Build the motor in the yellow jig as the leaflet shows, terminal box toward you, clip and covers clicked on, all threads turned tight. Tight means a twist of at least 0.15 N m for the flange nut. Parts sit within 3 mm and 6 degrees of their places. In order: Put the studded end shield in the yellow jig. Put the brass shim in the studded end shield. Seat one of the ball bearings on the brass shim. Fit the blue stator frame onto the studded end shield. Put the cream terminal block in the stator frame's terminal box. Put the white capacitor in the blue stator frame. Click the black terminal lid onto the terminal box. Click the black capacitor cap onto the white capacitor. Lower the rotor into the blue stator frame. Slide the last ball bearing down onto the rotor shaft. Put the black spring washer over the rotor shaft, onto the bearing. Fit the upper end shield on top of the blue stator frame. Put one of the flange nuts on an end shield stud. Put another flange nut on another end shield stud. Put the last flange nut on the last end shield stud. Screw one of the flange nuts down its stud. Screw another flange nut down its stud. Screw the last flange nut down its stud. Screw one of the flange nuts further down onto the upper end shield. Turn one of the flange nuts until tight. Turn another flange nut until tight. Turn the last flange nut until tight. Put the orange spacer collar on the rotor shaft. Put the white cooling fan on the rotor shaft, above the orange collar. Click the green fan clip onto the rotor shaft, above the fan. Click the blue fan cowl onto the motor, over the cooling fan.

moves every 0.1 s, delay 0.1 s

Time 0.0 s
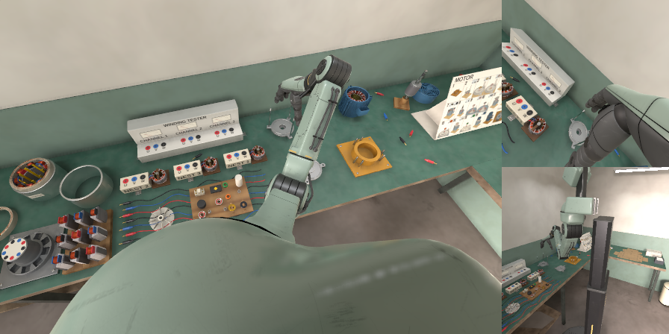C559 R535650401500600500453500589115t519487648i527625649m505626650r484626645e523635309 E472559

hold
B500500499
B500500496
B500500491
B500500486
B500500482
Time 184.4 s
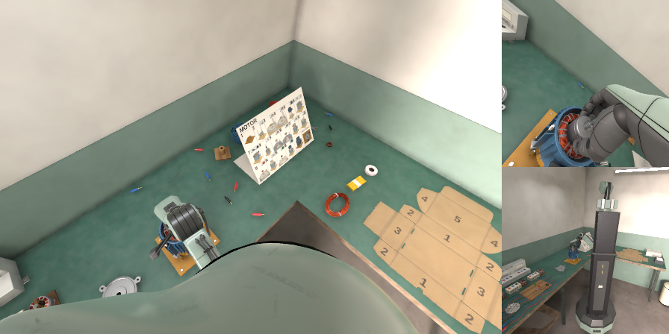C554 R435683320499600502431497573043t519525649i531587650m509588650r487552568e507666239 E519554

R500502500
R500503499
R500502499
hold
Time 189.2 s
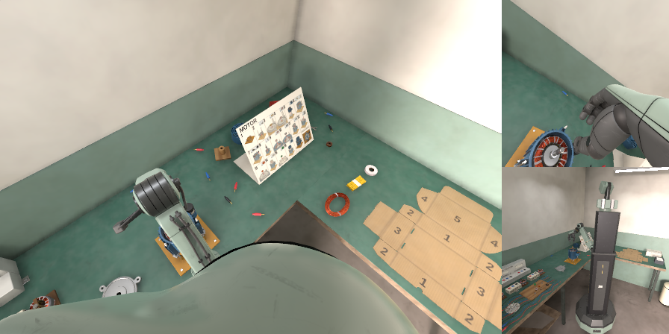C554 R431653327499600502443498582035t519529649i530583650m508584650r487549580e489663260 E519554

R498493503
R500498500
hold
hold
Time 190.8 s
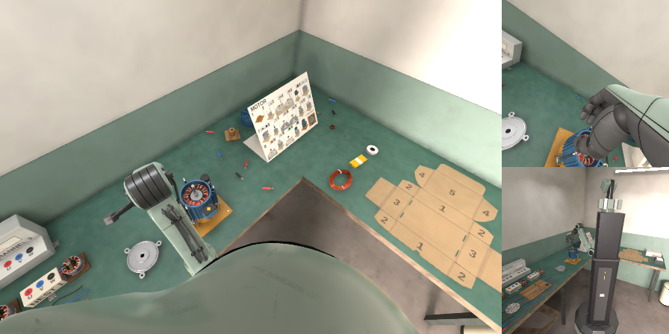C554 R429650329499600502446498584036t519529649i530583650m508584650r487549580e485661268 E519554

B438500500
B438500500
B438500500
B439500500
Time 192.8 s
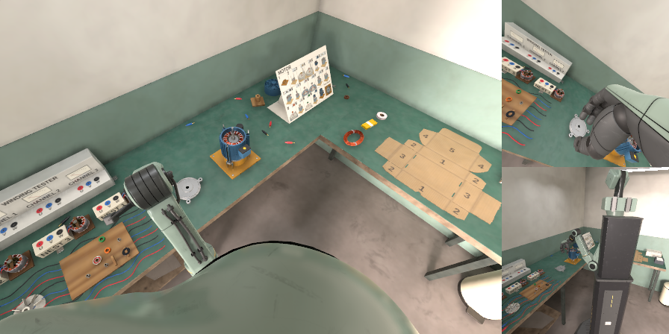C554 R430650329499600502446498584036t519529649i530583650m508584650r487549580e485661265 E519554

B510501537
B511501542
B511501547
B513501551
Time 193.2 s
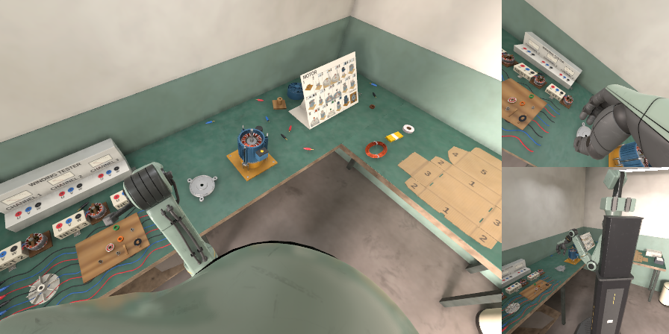C554 R429650329499600502446498584036t519529649i530583650m508584650r487549580e485661265 E519554

B514501555
B515501558
B515501561
R500500500 B516501563
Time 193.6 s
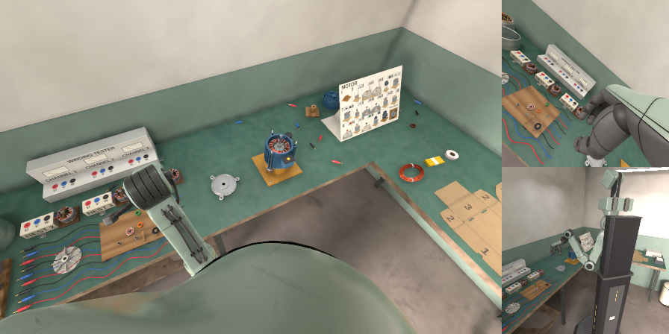C554 R429650329499600502446498584036t519529649i530583650m508584650r487549580e485661265 E519554

B517501566
B517501568
B517501568
B517502568
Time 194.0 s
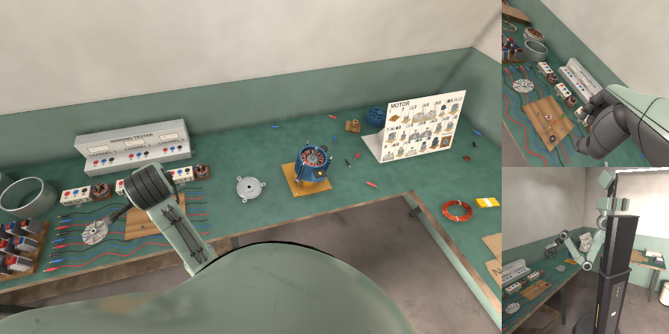C554 R429650329499600502446498584036t519529649i530583650m508584650r487549580e485661264 E519554

B517502567
B517501565
B516501564
R500500500 B516501563
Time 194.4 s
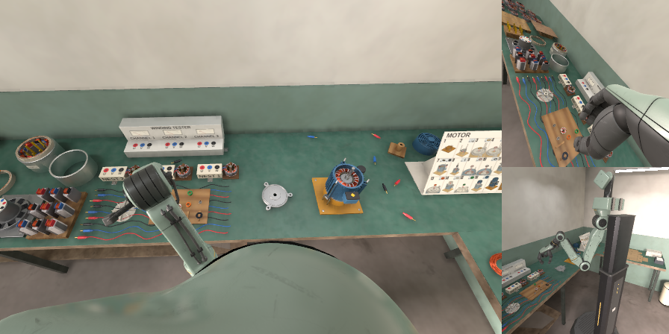C554 R429650329499600502446498584036t519529649i530583650m508584650r487549580e485661265 E519554

B515501560
B514501556
B513501552
B512501548
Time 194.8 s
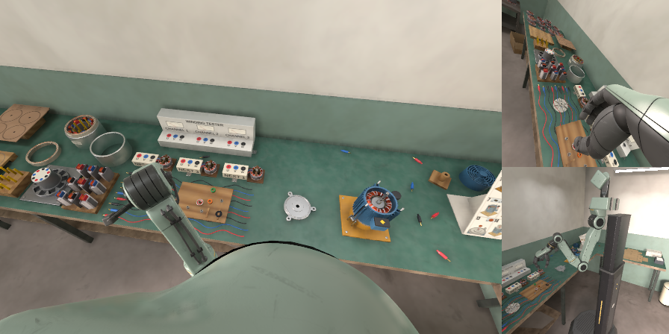C554 R429650329499600502446498584036t519529649i530583650m508584650r487549580e485661264 E519554

B511501544
B510501539
B508501533
B507501527
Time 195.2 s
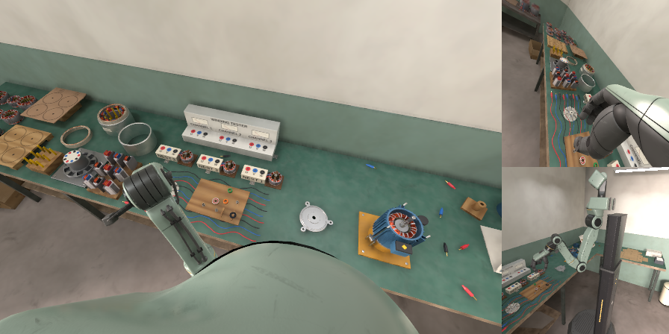C554 R429650329499600502446498584036t519529649i530583650m508584650r487549580e485661265 E519554

R501500500 B505501521
B504501515
B502501509
hold
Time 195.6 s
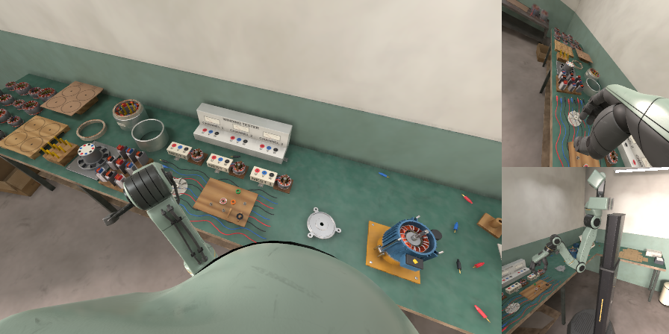C554 R429650329499600502446498584036t519529649i530583650m508584650r487549580e484661265 E519554

hold
B500500500
Rt500498501i500504501m500498499
Rt500487502i498516502m499485490
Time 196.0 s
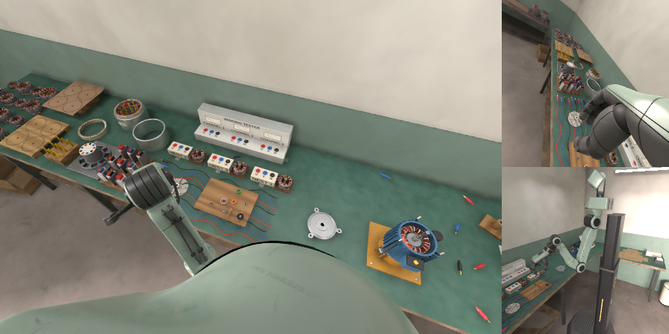C554 R429650329499600502446498584036t519529649i530583650m508584650r487549580e484661265 E519554

Rt500473502i496530502m498471469
Rt501469500i493533499m499473453
Rt501472497i494524496m500486459
Rt500483496i493512496m501496475
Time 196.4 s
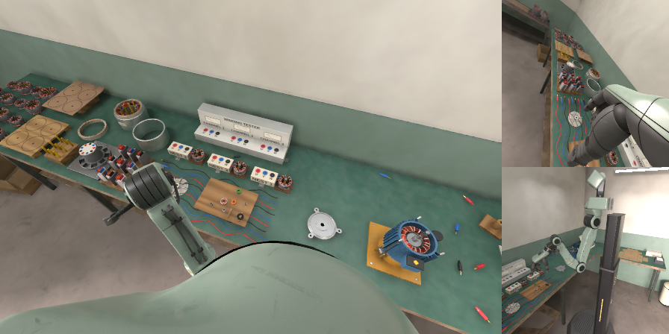C554 R429650329499600502446498584067t519499651i525617651m506553609r487549580e484661265 E519554

Rm501498490
Rm501499493
Rm500501495
R501504501500501500500t500508501i500497501m500501497
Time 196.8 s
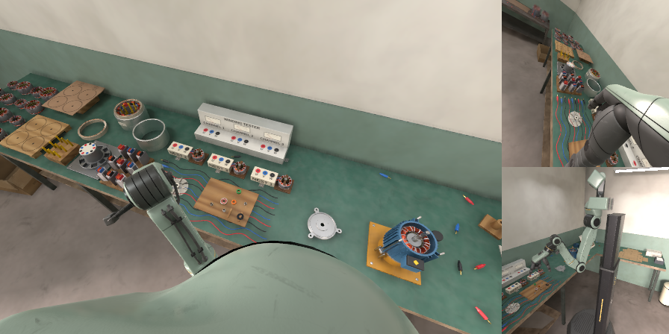C554 R429650329499600502446498584082t519487647i520625648m508552591r487549580e484661265 E519554

R505514503500503500500t500511502i500493502
R511526508500508500500t500513501i500490501
R520536516500516500500t500512500i500490500
R527542521500521501500t500511500i500490500
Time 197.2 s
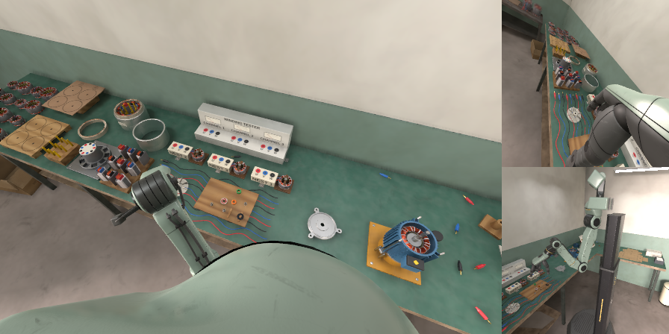C554 R433658332500600502454498589065t519500649i520616650m508552590r487549580e488663261 E519554

R530545523500523501500t500509499i500491500
R531546524501523500500t500509494i499490499
R531546524501524500500t501511487i500489493
R531546524501524500500t502511483i501489488
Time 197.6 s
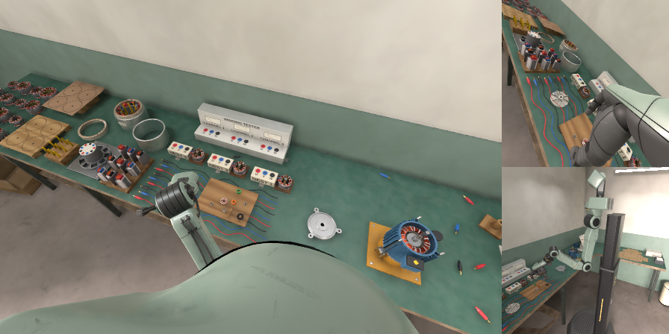C554 R446678342499600501487499599045t520513645i519603649m508552590r487549580e497665252 E519554

R531546524501524500500i502490484
R531546524501524500500t501505492i502491487
R531546524501524500500t501504497i501497493
R531545524501524500500t500502498i500499499
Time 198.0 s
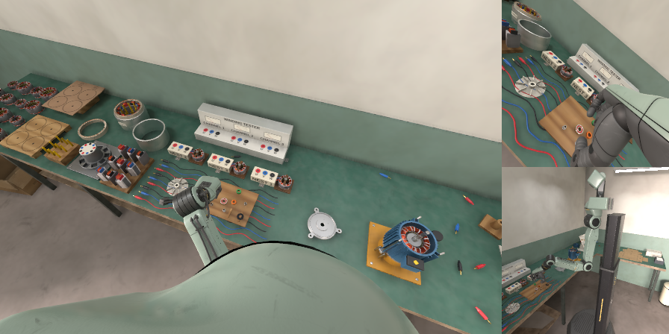C554 R460698352499600501523499597028t522523630i522588632m508552590r487549580e499665250 E519554

R529544523501523500500t500504499m500500499r500500499
R525540520501519500500t499497501i500499499m501500500r500499500
R516531513501513500500t501500500i500498499m500500501
R508521507501507500500t501502500i500499500m500500501r500500501
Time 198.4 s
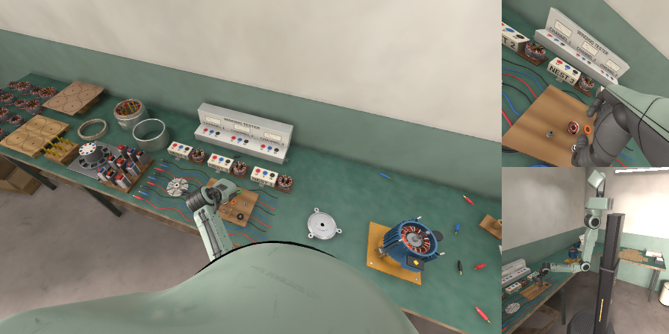C554 R471717361499600501551499586026t522525629i522588631m508552589r487548579e498665254 E519554

Rt500501500i500499500
R500501501
Rt500499500
R500500500
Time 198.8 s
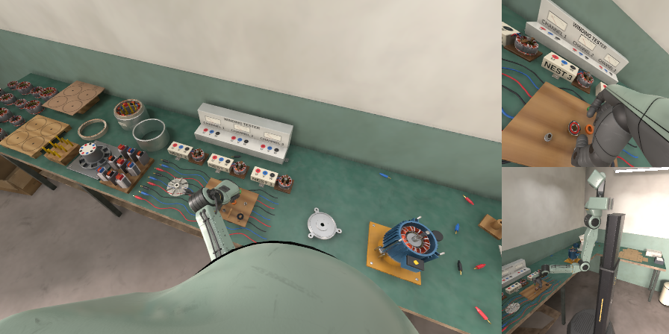C554 R472721362499600502555499584025t522526629i522587631m508552590r487548580e497665256 E519554

R498504501
R494514504
R492520506501500499500
R495520504
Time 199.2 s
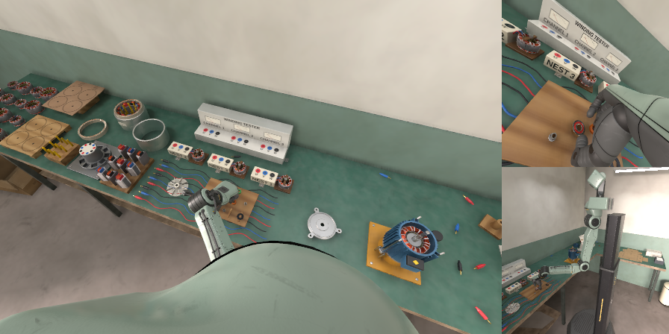C554 R471725364499600502555498584025t522525629i522587631m508552590r487548580e497665257 E519554

R499515501
R501507500
hold
hold
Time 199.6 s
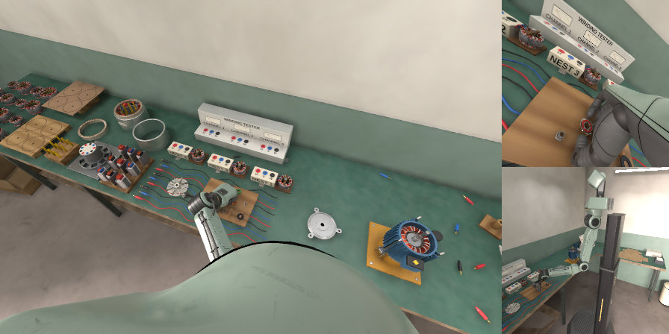C554 R470729365500600503555497584025t523525629i522587630m508552590r487548580e496664259 E519554

R500503500499500501500t499501500i500499500
R500504500t500504500i501496500
Rt500505500i501495500
hold
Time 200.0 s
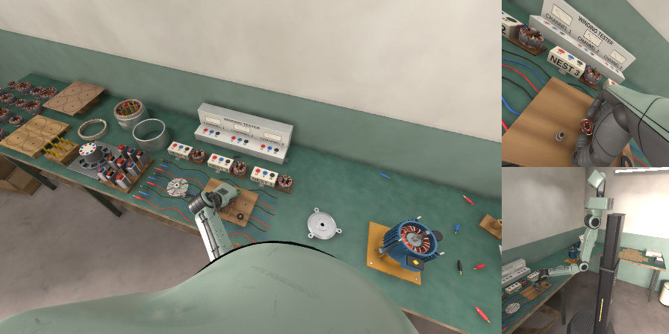C554 R470730365499600503555498584022t522527628i523585630m508552590r487548580e496664259 E519554

Ri500496501
R501503499i500496501
Rt500502501i500496501
Rt500503501i500496501
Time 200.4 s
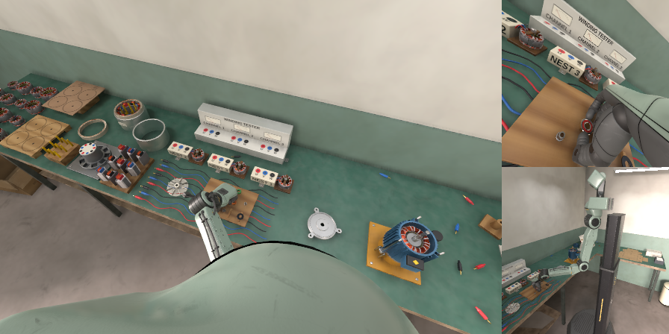C554 R470730365499600503555498584016t522530628i523579630m508552590r487548580e496664259 E519554

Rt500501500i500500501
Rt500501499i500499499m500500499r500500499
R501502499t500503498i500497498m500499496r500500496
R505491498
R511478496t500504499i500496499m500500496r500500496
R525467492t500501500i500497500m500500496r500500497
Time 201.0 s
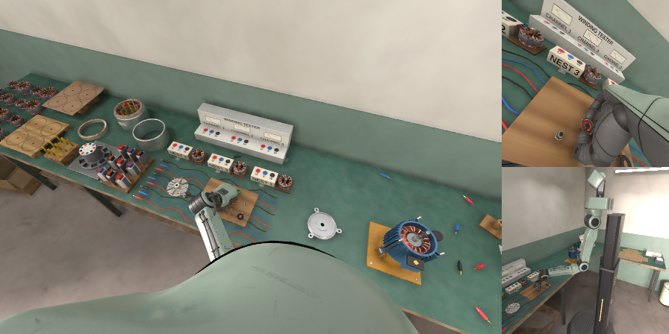C554 R471728364499600502555499584014t522532628i523579629m508552587r487548577e496664257 E519554

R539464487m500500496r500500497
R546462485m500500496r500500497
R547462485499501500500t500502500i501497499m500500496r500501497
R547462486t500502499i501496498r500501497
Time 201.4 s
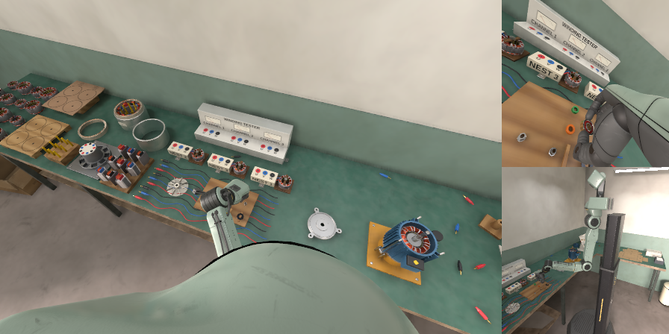C554 R486713359499600503554499584013t522533628i523578630m508552582r487548573e501666249 E519554

R547463486t500503499m500501497r500501497
R548463485r500501497
R548462485500501499500t500504499i501494499m500501498
R548462485m500501498r500501498
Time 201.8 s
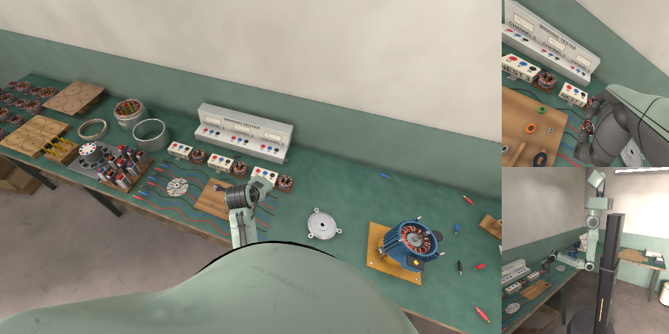C554 R506696353498600502555499584013t522533628i524578630m508553578r487550569e504666242 E519554

R548462486r500502499
R548462486
R548464486
R550472485
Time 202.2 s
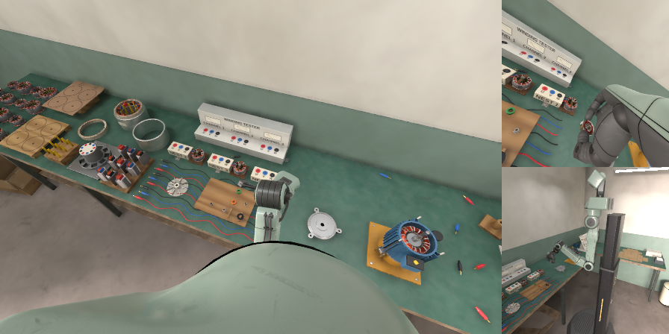C554 R527680346498600503556499583013t522533629i524577631m508554576r487552567e504666243 E519554

R552480484500501499500
R552489484
R552496485
R553500484499501500500
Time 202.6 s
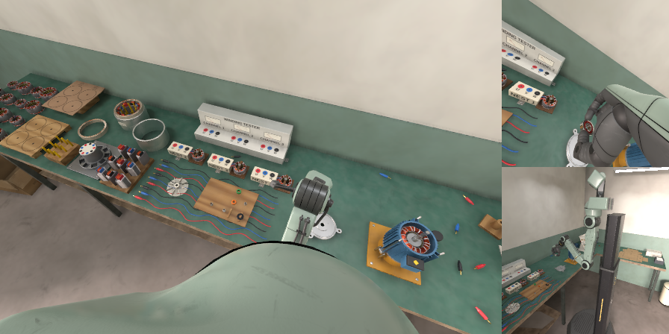C554 R549670339498600503556498583013t522533629i524577631m508554576r487552567e506666249 E519554

R555500483
R557500482
R558500482500501499500
R558500482
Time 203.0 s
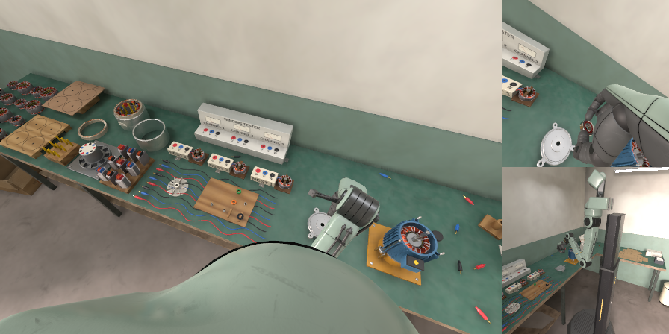C554 R574670331498600502556499583013t522533629i524577631m508554576r487552567e514665253 E519554

R559500481
R559500481500501499500
R559500482
R559499482
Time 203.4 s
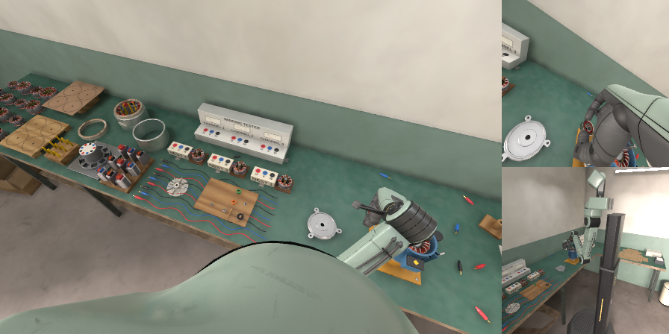C554 R600671323498600503557499582013t522533629i524577631m508554576r487552567e527662257 E519554

R559499482499501499500
R559500482
R557500482500501499500
R548502485
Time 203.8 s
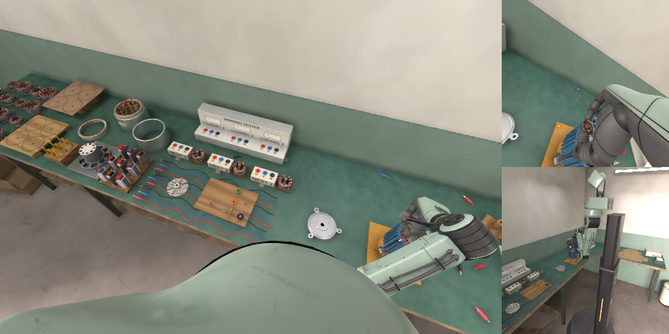C554 R626671315498600502558500582013t522533629i524577631m508554576r487552567e544656259 E519554

R532507491500501499500
R516509496
R505506499
Rt500502499i500495497
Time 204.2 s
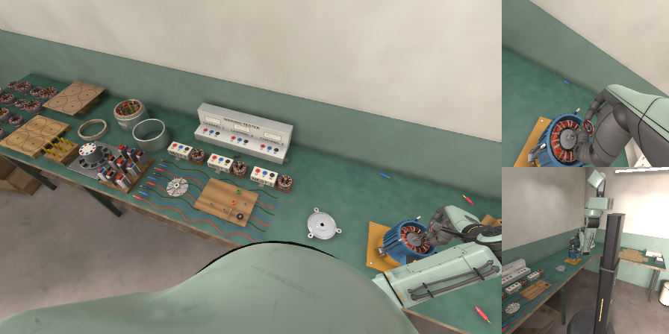C554 R641673310497600502558500581013t522533629i524577631m508554576r487552567e554651258 E519554

Rt500501500i500497498m500500501r500499501
Rm500500503r500498503
R498501501501500499500m500499504r500498504
R494502501502500497500t500501499m500499504
